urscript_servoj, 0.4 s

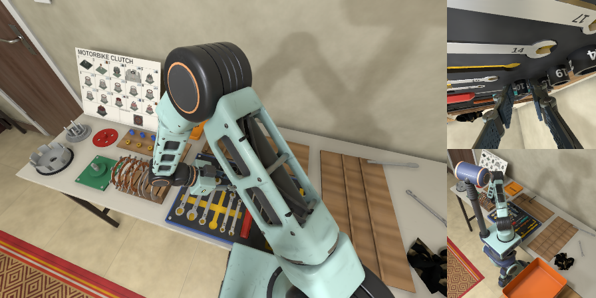R joints -52 52 17 112 -55 76 -8, 319 204 50, 40 -72 -57, 87 49 0, 28. Torso joints 351. Base. Camera -9 157 679, 58 18 -80, 30 -96 0
servoj([-0.9109, 0.9029, 0.2963, 1.9468, -0.9643, 1.3302, -0.1472])
rq_move(203)
set_torso([0.351])
set_base([0.000, 0.000, 0.0000])

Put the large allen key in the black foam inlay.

servoj([-0.8405, 0.7674, 0.3361, 2.0028, -0.9965, 1.3117, -0.2476])
rq_move(177)
